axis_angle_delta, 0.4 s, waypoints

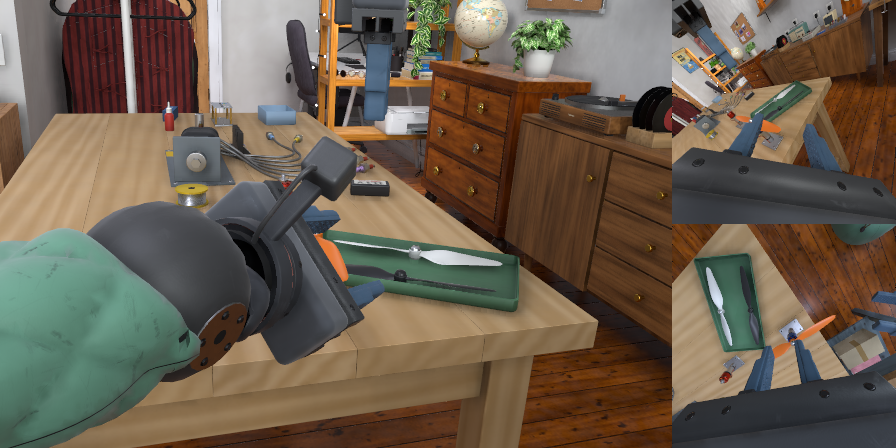R 909 29 244, 0 0 -100, -83 56 0, 29. L 755 138 152, 56 -79 -25, -68 -28 -68, 56. Camera 349 353 341, 84 -43 -33, -44 -90 4

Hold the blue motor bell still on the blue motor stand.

right position: 1.3 3.2 -2.0; rotation: 0.00 -0.01 -1.00 26.7
left position: 0.6 -2.0 -2.6; rotation: -0.77 0.06 0.64 23.7
